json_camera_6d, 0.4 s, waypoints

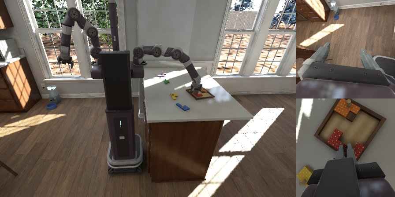R 475 -67 1508, 28 46 84, 86 27 -43, 13. L -747 -307 1401, -42 34 84, 90 29 33, 94. Base. Camera 769, 1 -86 -51
{"right": {"position": [0.475, -0.067, 1.508], "rotation": [0.423, -0.848, 0.319, 0.861, 0.267, -0.432], "gripper": 0.013}, "left": {"position": [-0.747, -0.307, 1.401], "rotation": [0.127, -0.895, 0.428, 0.900, 0.285, 0.329], "gripper": 0.094}, "base": [0.000, 0.000, 0.000]}

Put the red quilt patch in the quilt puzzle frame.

{"right": {"position": [0.474, -0.069, 1.510], "rotation": [0.422, -0.849, 0.319, 0.862, 0.266, -0.431], "gripper": 0.000}, "left": {"position": [-0.747, -0.307, 1.401], "rotation": [0.127, -0.895, 0.429, 0.901, 0.285, 0.328], "gripper": 0.094}, "base": [0.000, 0.000, 0.000]}
